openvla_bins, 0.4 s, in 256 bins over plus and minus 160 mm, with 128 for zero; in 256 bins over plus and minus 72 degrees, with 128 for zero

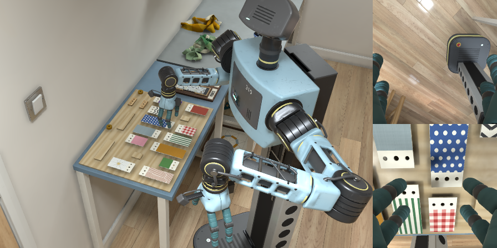R -75 -24 1834, -1 73 68, 36 -63 69, 62, tips 19 -39 131, 19 39 131, -19 39 131, -19 -40 131. L 63 238 1068, -1 74 67, -35 -63 69, 112, tips 19 66 131, 19 -66 131, -19 -66 131, -19 66 131. Base. Camera 1288, 2 -74 -67

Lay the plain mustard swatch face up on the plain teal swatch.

112 179 84 128 128 128 142 128 128 128 128 128 128 128 128 128 128 128 128 128 128 128 128 128 128 255 128 128 128 128 128 128 128 128 128 128 128 128 128 128 128
